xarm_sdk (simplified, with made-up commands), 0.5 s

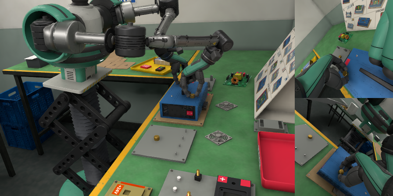R 494 -28 93, 0 0 -100, -100 -8 0, 15, tips 17 30 124, 25 60 126, 6 59 125, -10 43 56, -22 41 51. L 415 108 89, 0 1 -100, -50 -87 -1, 15, tips 14 -31 124, 23 -61 125, 6 -62 126, -10 -43 56, -22 -41 51. Base. Camera 670 -931 492, -34 85 -41, 94 34 -8
right.set_servo_cartesian([493.9, -27.7, 92.6, 179.9, -0.1, -85.5])
right.set_gripper_position(131)
right.move_thumb(17.2, 29.8, 124.4)
right.move_index(24.8, 60.3, 125.7)
right.move_middle(5.8, 58.8, 124.6)
right.move_ring(-9.9, 43.2, 55.5)
right.move_little(-21.8, 41.4, 51.1)
left.set_servo_cartesian([414.8, 108.1, 89.1, -179.4, 0.2, -30.1])
left.set_gripper_position(135)
left.move_thumb(13.8, -31.3, 123.8)
left.move_index(23.3, -61.3, 125.4)
left.move_middle(6.2, -61.8, 126.2)
left.move_ring(-10.2, -43.0, 55.8)
left.move_little(-22.0, -41.5, 50.6)
base.move(0.0, 0.0, 0.0)

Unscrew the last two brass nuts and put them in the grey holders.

right.set_servo_cartesian([494.1, -28.2, 91.9, 180.4, 0.1, -138.4])
right.set_gripper_position(241)
right.move_thumb(15.6, 26.3, 123.9)
right.move_index(23.7, 68.1, 125.1)
right.move_middle(6.0, 68.1, 124.6)
right.move_ring(-9.8, 40.9, 63.7)
right.move_little(-21.0, 39.5, 57.8)
left.set_servo_cartesian([413.9, 109.3, 89.4, -180.0, 0.5, -83.4])
left.set_gripper_position(234)
left.move_thumb(14.8, -26.3, 123.8)
left.move_index(23.3, -67.7, 125.4)
left.move_middle(6.2, -68.1, 125.3)
left.move_ring(-10.2, -40.7, 62.3)
left.move_little(-21.0, -39.9, 55.9)
base.move(0.0, -0.1, 0.0)
